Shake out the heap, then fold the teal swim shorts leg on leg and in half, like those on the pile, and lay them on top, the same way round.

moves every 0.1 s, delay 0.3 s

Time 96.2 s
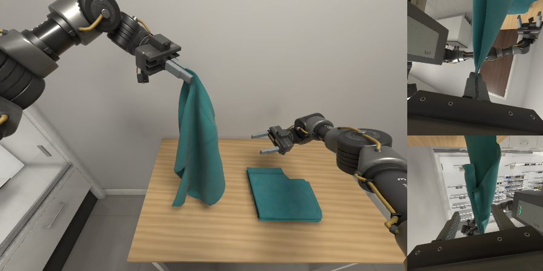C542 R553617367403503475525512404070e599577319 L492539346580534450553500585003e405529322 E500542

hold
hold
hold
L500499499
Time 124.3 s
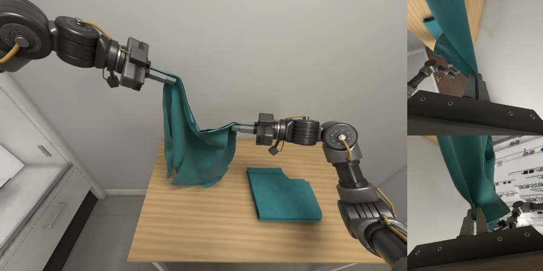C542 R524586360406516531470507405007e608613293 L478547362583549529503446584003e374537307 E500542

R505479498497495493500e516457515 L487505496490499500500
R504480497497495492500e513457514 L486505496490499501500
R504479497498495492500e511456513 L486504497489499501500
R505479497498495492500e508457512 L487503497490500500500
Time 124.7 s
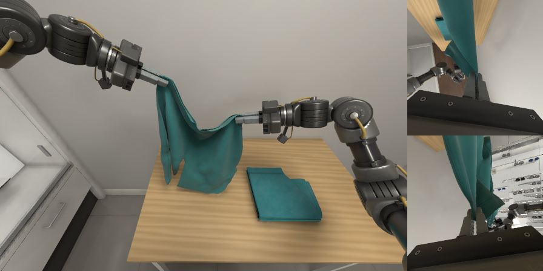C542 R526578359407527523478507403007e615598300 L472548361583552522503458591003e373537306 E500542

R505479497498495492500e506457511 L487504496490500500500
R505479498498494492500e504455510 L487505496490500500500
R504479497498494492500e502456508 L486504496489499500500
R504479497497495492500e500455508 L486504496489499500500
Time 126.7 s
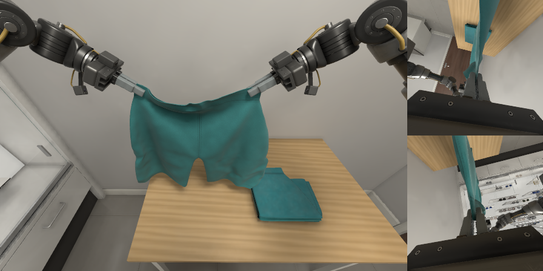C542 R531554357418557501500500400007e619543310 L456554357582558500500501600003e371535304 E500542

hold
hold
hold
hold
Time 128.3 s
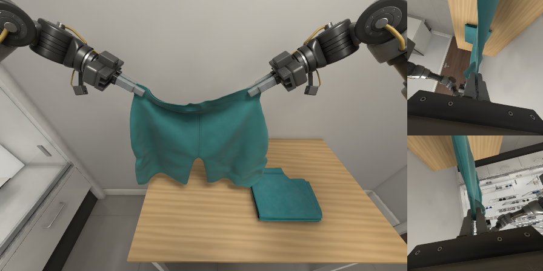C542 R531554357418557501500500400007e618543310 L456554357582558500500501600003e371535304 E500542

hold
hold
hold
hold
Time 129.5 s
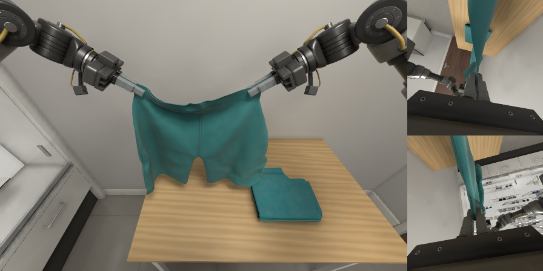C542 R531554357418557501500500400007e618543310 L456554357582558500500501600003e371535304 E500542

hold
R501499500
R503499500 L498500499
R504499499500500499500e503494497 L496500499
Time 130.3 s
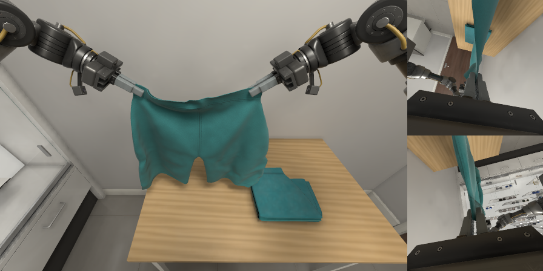C542 R532554357418558501500500400007e619543310 L456554357582558500500501600003e370535303 E500542

R506500499e503493496 L494499499
R505499499500500499500e503493496 L494500500500500501500
R506499499e502491496 L494500500
R499500500e499501501 L501499500
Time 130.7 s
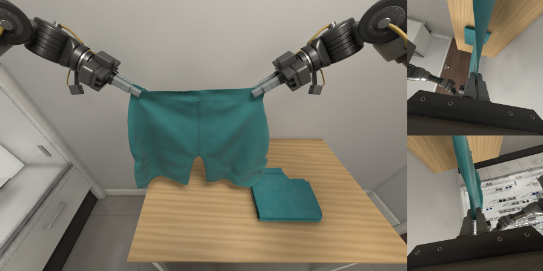C542 R534554357419559500499500400007e621540308 L454554357581559500500500600003e370534303 E500542

L503499499
hold
hold
R500499499
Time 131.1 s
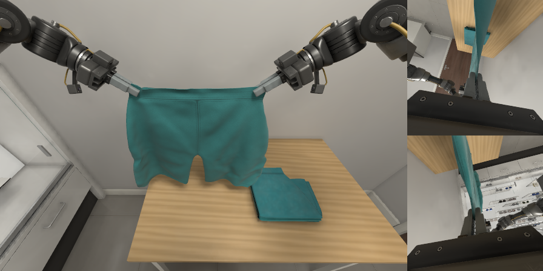C542 R535554357420559500500500400004e622538307 L453554357580559500500500600003e370534303 E500542

hold
hold
hold
hold
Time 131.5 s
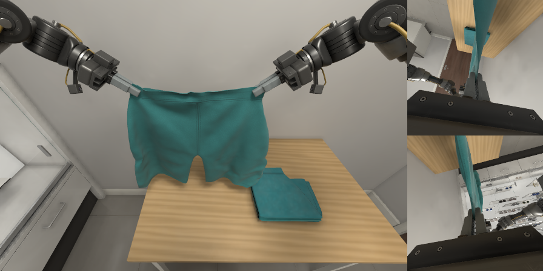C542 R535554357420559500499500400004e621539307 L453554357580560500500500600003e370534303 E500542

hold
hold
hold
hold
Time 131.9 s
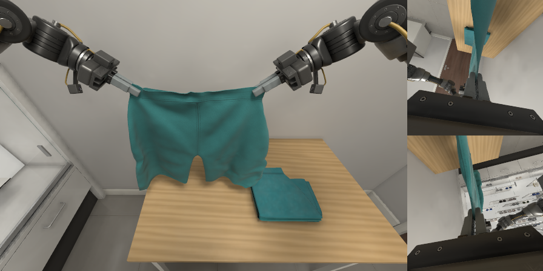C542 R535554357420559500500500400004e621539307 L453554357580560500500500600003e370534303 E500542

hold
hold
hold
hold
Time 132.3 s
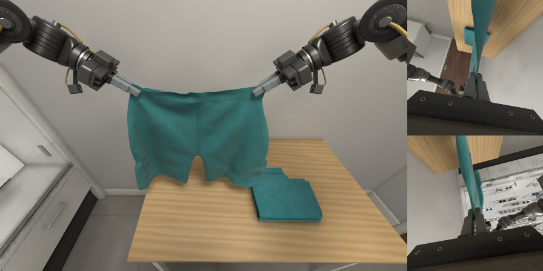C542 R535554357420559500500500400004e621539308 L453554357580560500501500600003e370534303 E500542

hold
hold
hold
hold
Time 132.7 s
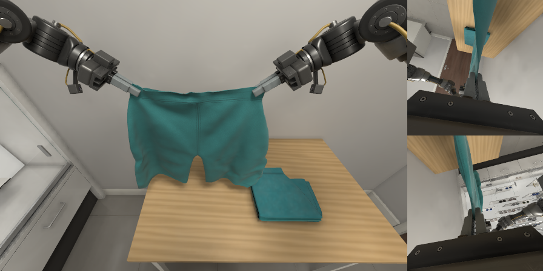C542 R535554357420559500500500400004e621539308 L453554357580560500501500600003e370534303 E500542

hold
hold
hold
hold
hold
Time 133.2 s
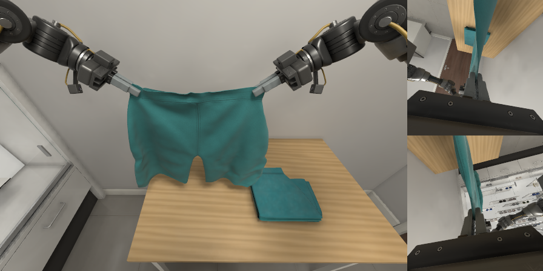C542 R535554357420559500500500400004e621539308 L453554357580560500500500600003e370534303 E500542

hold
hold
hold
hold
hold
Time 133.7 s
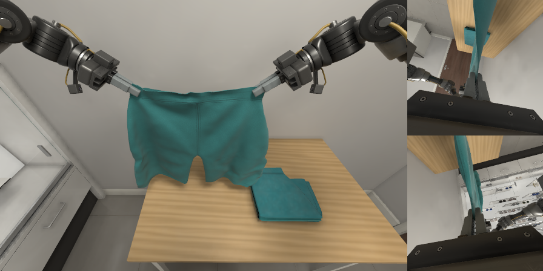C542 R535554357420559500500500400004e621539308 L453554357580560500500500600003e370534303 E500542

hold
hold
hold
hold
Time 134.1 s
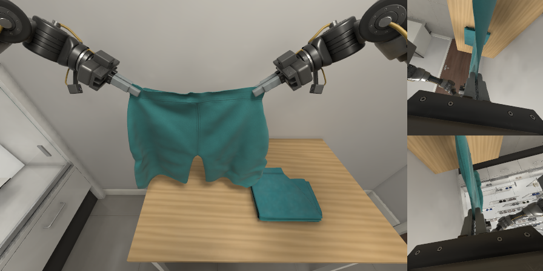C542 R535554357420559500500500400004e621539308 L453554357580560500500500600003e370534303 E500542

hold
hold
hold
hold
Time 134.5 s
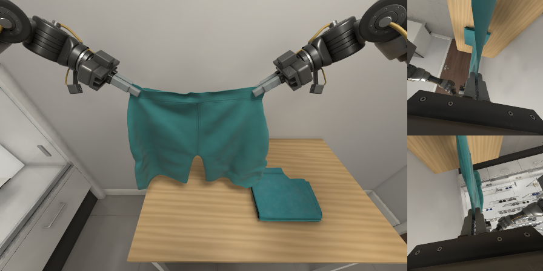C542 R535554357420559500500500400004e621539308 L453554357580560500500500600003e370534303 E500542

hold
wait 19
R495480518e484471505 L498481519e517473506
R491461538e463441508 L496462539499501500500e538443510
R489450548500500500500e447426508 L495451548500500500500e554430512
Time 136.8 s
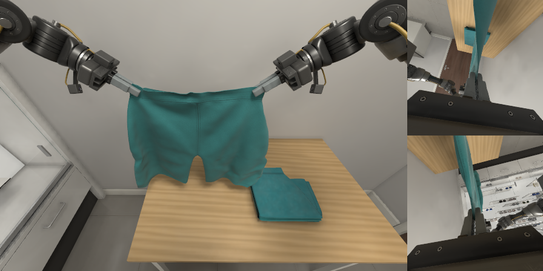C542 R535554357420559500500500400004e621539308 L453554357580560500500500600003e370534303 E500542

R495468533e461452504 L494468532
R498487512e486482500 L497487511
R501515484e523517494 L499514484
R501532465e544538489 L501532465
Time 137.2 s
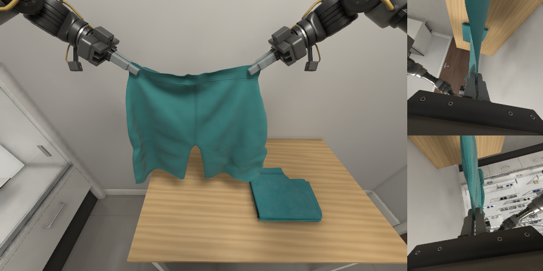C542 R532541370420559499500499400004e609521310 L452541370580559499501501600003e382517306 E500542

R502542455e551549485 L500542455
R500531464e536535487 L499532464
R500517480 L499517480
R500489510 L500489509e509487503
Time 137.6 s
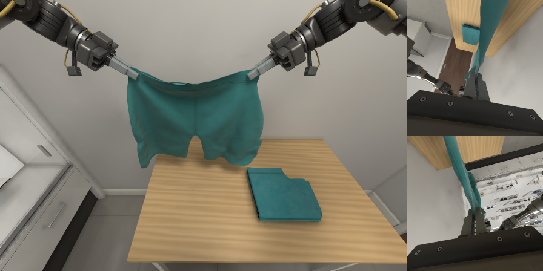C542 R531546366420560500500499400004e613523308 L452545366580560499501501600003e378520304 E500542

R500464539e465453508 L501464539e539453513
R500450552e449435507 L501450552e556437516
R502464536e463453502 L499464536e542456509
R501492506 L499492506
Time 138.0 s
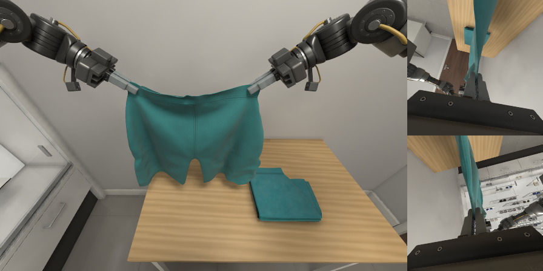C542 R531551360419559500500500400004e621531306 L452551361580559499501500600003e370528301 E500542

R499524472 L499525472
R500545450e551553489 L499545451
R501542454e544550489 L498542454
R502521476e522528494 L499521475
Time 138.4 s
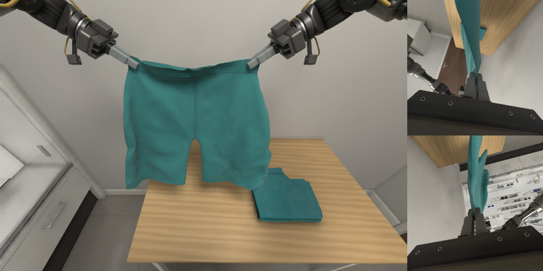C542 R531541370420560500500499400004e607514307 L452541370580560499501501600003e384511304 E500542

R501490510e492491503 L501490509
R500462541e463456510 L501462541e540459516
R499450552e448440510 L501450552e555446518
R500465535 L499465535e539462510
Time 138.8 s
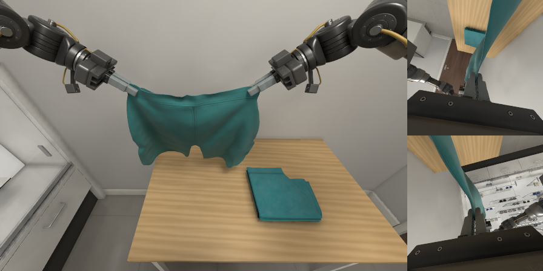C542 R531553357420559501499500400004e623530304 L451554357580560500500500600003e368525298 E500542

R501496502 L499497502e504497501
R499531465e535540496 L501531465e463535490
R500549445e551567494 L500549446e444557483
R503538458e537555495 L498538458e458545484
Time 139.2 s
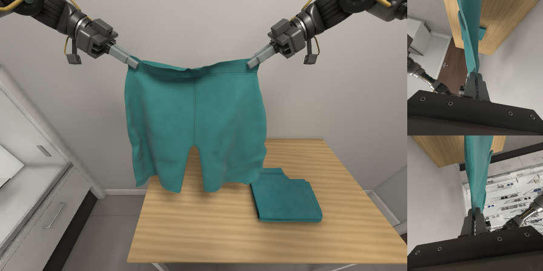C542 R531540371420560500500499400004e608513306 L451540372580560499501501600003e384510302 E500542

R503515483 L498516482
R501503498
hold
R500500500500500500500
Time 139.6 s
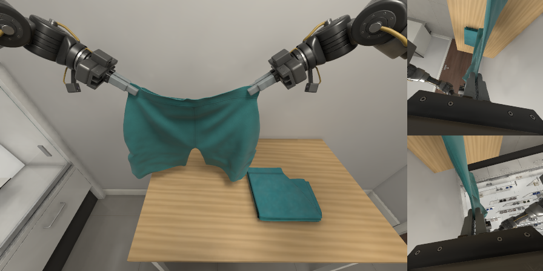C542 R531553357420559501499500400004e622531306 L451554358580560500500500600003e369526299 E500542

hold
hold
hold
hold
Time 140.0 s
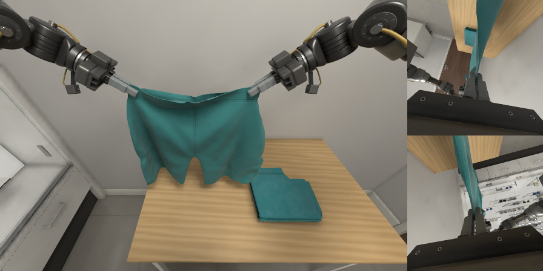C542 R531554357420559500499500400004e622532305 L451554357580560499501500600003e368526297 E500542

hold
hold
L500499499
hold
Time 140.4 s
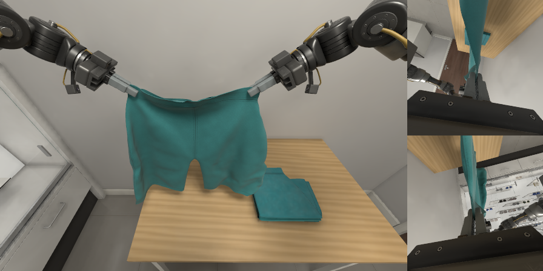C542 R531554357420559500499500400004e622532305 L451554357580560499501500600003e368526298 E500542

hold
hold
hold
hold
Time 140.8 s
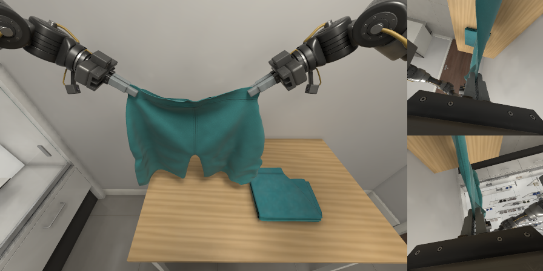C542 R531554357420559500499500400004e622532305 L451554357580560499501500600003e368526298 E500542

hold
hold
hold
hold
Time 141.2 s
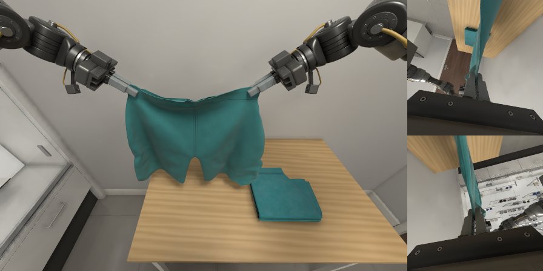C542 R531554357420559500499500400004e622532305 L451554357580560499501500600003e368526298 E500542

hold
hold
hold
hold
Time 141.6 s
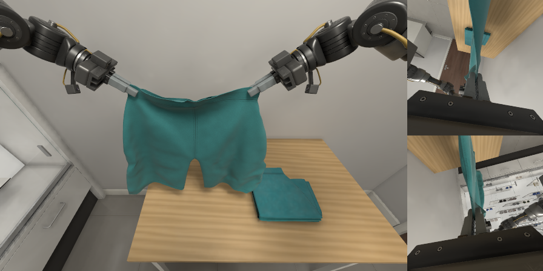C542 R531554357420559500499500400004e622532305 L451554357580560499501500600003e368526298 E500542

hold
hold
hold
hold
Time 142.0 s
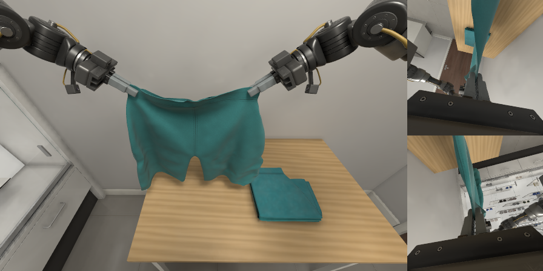C542 R531554357420559500499500400004e622532305 L451554357580560499501500600003e368526298 E500542

hold
R501499510506500498500 L499499511506500501500
R501499521511501497500 L498499522511500502500
R501499529514501496500 L498498529514499503500
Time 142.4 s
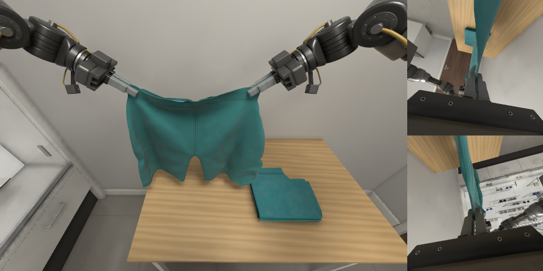C542 R531554357420559500499500400004e622532305 L451554357580560499501500600003e368526298 E500542

R501500530514502496500 L498499529515499502500
R501498529515502496500 L498499529515499502500
R501498528515502496500 L497499528515499502500
R500498528515502496500 L498497528515499502500
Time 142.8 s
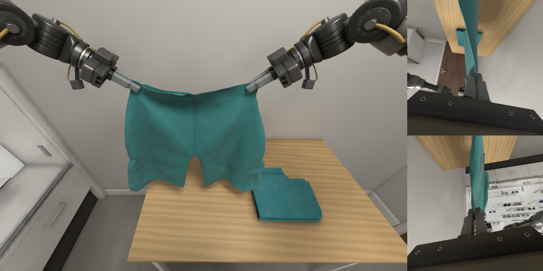C542 R532554365422562509499514401004e620530306 L451554365579561508501486599003e370525299 E500542

R501499528515502496500 L498498528515499503500
R501498529515502496500 L498498529515498503500
R501498529515502496500 L498499529515498502500
R501498529515502496500 L498499528515499502500
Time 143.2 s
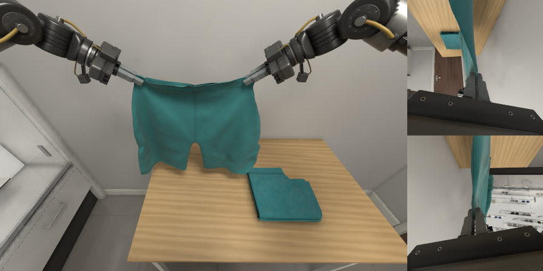C542 R532554376426563524498533406004e617528308 L450553377577560521500467594003e372524302 E500542

R501499528515502496500 L498499528515499502500
R502498528515502496500 L498498528515499502500
R502499527515502496500e495499503 L497498528515498502500
R502502526513502497500 L498501525513498502500
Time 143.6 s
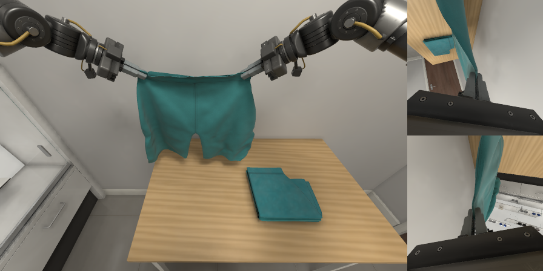C542 R532553388430561538499551414004e614527310 L450553388575557534501448586003e375525304 E500542

R501505522512502498500 L499504522511498501500
R501506520511502499500 L499506520511498501500e501508504
R502507520511502499500 L499506520511498501500e501508504
R502506520510502499500 L499507520511498501500e502510505
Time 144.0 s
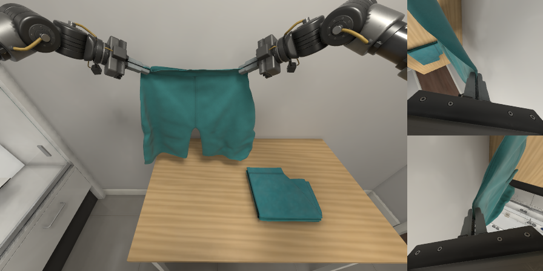C542 R532553398434556550500566425004e611528311 L449553399573552545501434575003e377527306 E500542

R502507520510502499500 L499507520510498501500e503511505
R501507519510502500500 L498507520510498501500e503512505
R501507520510502500500 L498506520510499500500e503512505
R501507520511502499500 L499506520511498500500
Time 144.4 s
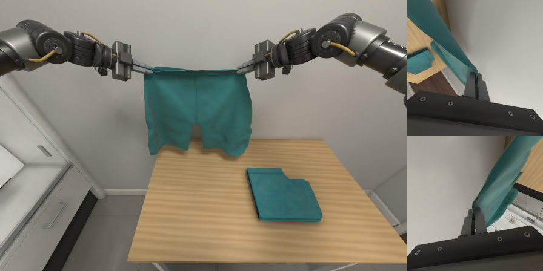C542 R533556406435550557500575434004e611532313 L450556406572546552501425566003e378531309 E500542

R502506520511502499500 L499507520511498501500
R502508519511502499500 L499507520511498501500
R502507520510502500500 L499506520511498501500
R501507520510502499500 L499506520510498501500
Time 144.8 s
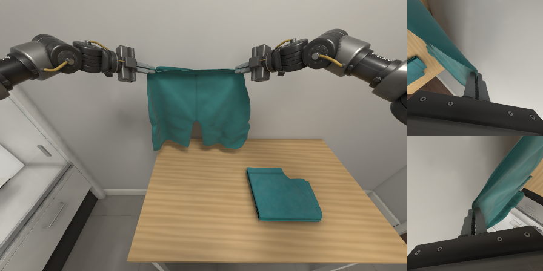C542 R532559415437541566500585447004e609537315 L450559415570538560500416554003e380535311 E500542

R501506520510502499500 L498506520510498501500
R501506520511501499500 L498507520510498500500
R501507519510501500500 L499506518510498500500
R502504512507501500500 L499504512507499500500
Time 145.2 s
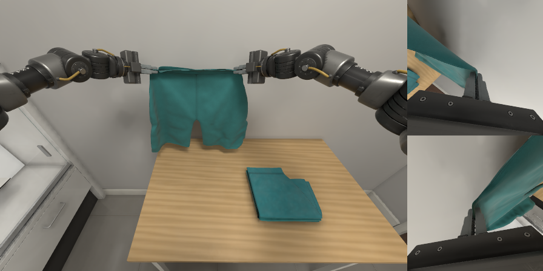C542 R532562423439533572500591458004e607542317 L450562423569531566501409541003e383540314 E500542

hold
R502498499 L499498499501499500500
hold
L498498498
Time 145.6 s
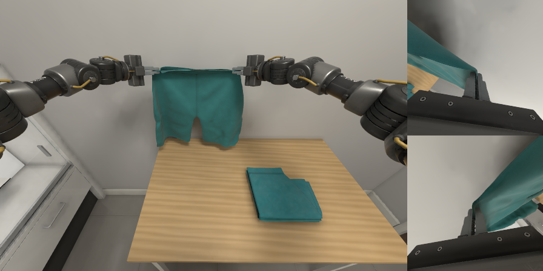C542 R533564429440525576501595469004e603547319 L450564429568523569501405531003e388546317 E500542

hold
hold
hold
hold
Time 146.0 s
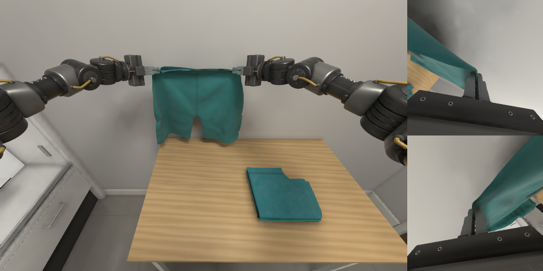C542 R533564429440525576501595469004e603548320 L450564430567523570501405531003e388546318 E500542

hold
hold
hold
hold
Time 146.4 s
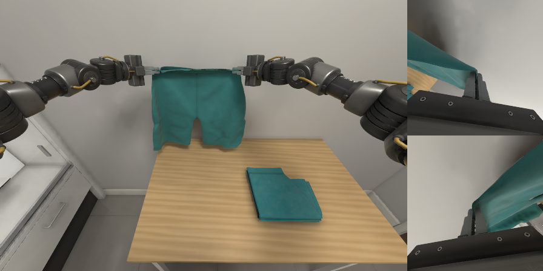C542 R533564429440525576501595469004e603548320 L450564430567523570501405531003e388546318 E500542

hold
hold
hold
hold
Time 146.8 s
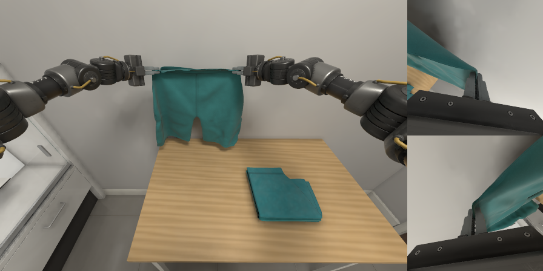C542 R533564429440525576501595469004e603548320 L450564430567523570501405531003e388546318 E500542

hold
hold
hold
hold
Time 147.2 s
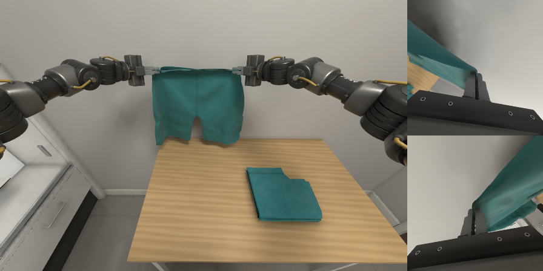C542 R533564429440525576501595469004e603548320 L450564430567523570501405531003e388546318 E500542

hold
hold
hold
hold
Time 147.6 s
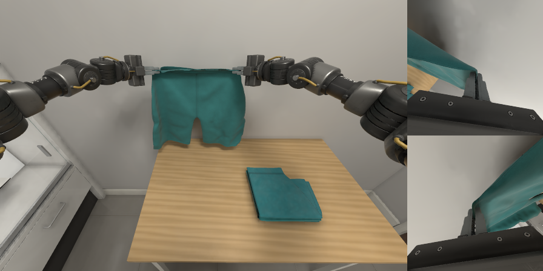C542 R533564429440525576501595469004e603548320 L450564430567523570501405531003e388546318 E500542

hold
hold
hold
hold
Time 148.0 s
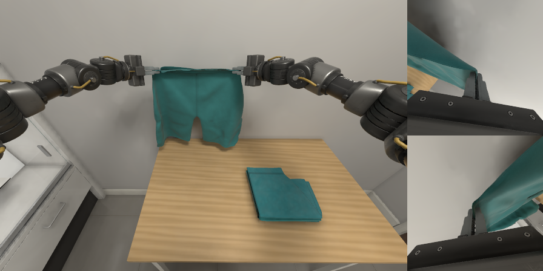C542 R533564429440525576501595469004e603548320 L450564430567523570501405531003e388546318 E500542

hold
hold
hold
hold
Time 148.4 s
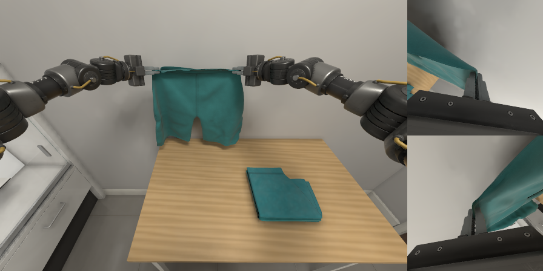C542 R533564429440525576501595469004e603548320 L450564430567523570501405531003e388546318 E500542

hold
hold
hold
hold
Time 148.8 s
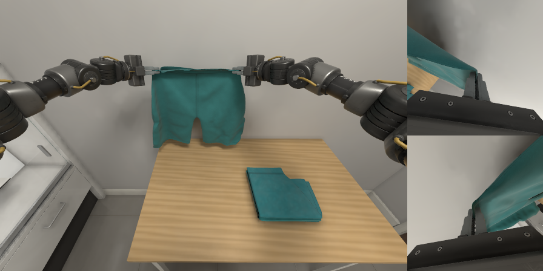C542 R533564429440525576501595469004e603548320 L450564430567523570501405531003e388546318 E500542

hold
hold
hold
hold
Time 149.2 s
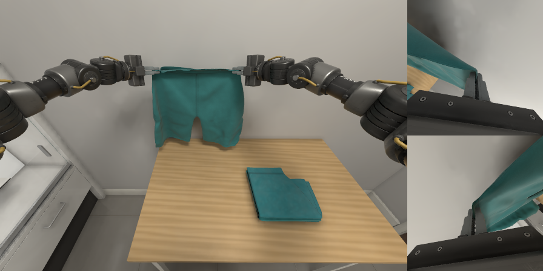C542 R533564429440525576501595469004e603548320 L450564430567523570501405531003e388546318 E500542

hold
hold
hold
hold
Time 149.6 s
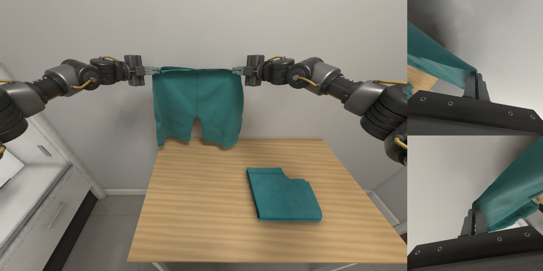C542 R533564429440525576501595469004e603548320 L450564430567523570501405531003e388546318 E500542

hold
hold
hold
hold
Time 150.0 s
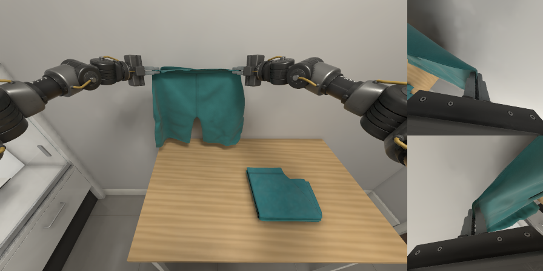C542 R533564429440525576501595469004e603548320 L450564430567523570501405531003e388546318 E500542

R501501500 L498501499
R501508502500501500500 L498508501
R501516504 L498516504
R501522506500501501500 L499522506
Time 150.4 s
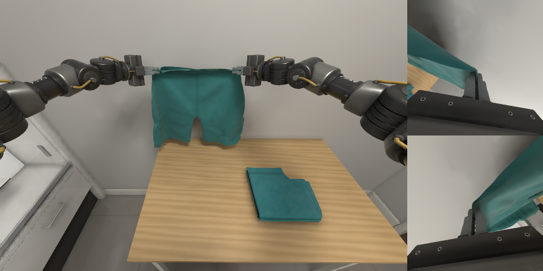C542 R533564429440525576501595469004e603548320 L450564430567523570501405531003e388546318 E500542

R501523505500501501500 L499522505
R502521496499501501500 L499521496499499499500
R502519486498501500500 L499519486498499499500
R502517479498501500500e517505493 L499517480498500499500
